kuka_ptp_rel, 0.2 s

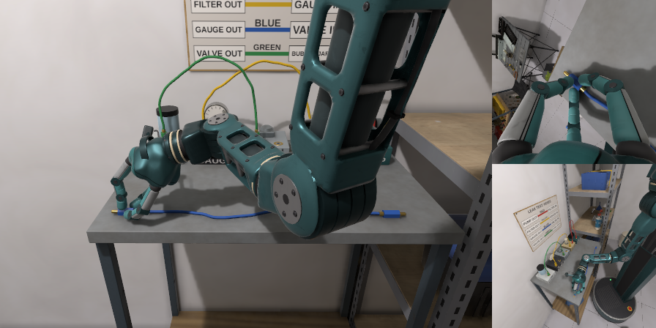R joints 16 3 87 73 -63 98, 516 52 21, 40 42 -82, -56 -59 -58, 12, tips 0 -9 153, 15 9 152, -14 8 153. Torso joints 765. Base. Camera -38 253 384, 66 -61 -45, -68 -73 0

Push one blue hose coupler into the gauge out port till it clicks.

PTP_REL {A1 -0.04, A2 -0.14, A3 0.81, A4 -0.31, A5 -0.15, A6 0.68}
GRIP(0.0)
SET_thumb({thumb_x 0.0, thumb_y 4.8, thumb_z -1.7})
SET_index({index_x -6.6, index_y -3.8, index_z -4.3})
SET_middle({middle_x 6.7, middle_y -3.8, middle_z -3.2})
